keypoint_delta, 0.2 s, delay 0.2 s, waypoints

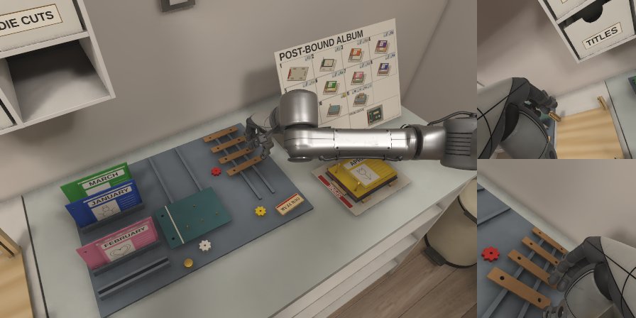R 54 631 611, -1 100 0, -51 -1 86, 29, tips 15 28 134, 25 73 135, 7 73 135, -11 74 131. L -395 307 126, 0 100 0, 81 0 -59, 104, tips 9 10 133, 25 -112 135, 7 -113 135, -11 -113 131. Base. Camera 1473, 0 74 67, 100 0 0

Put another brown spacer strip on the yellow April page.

R500501501504499495499499503t500500500m500500499r500499500 L500500501 B500500500
